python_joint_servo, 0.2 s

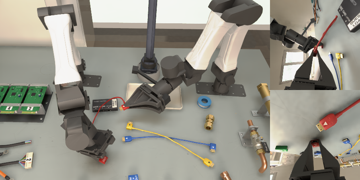R joints 19 17 110 33 68 -44, 408 -144 16, 17 46 -87, -92 39 3, 21. L joints 63 3 158 -57 108 89, 256 -63 98, 70 -68 -22, -10 22 -97, 9. Camera 773 4 737, -68 -5 -74, -9 100 0
right.servo_j([0.326, 0.299, 1.924, 0.581, 1.182, -0.768])
right.gripper.move(0.021)
left.servo_j([1.104, 0.045, 2.757, -0.993, 1.892, 1.556])
left.gripper.move(0.009)

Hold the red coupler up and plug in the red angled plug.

right.servo_j([0.326, 0.287, 1.881, 0.676, 1.177, -0.809])
right.gripper.move(0.016)
left.gripper.move(0.006)
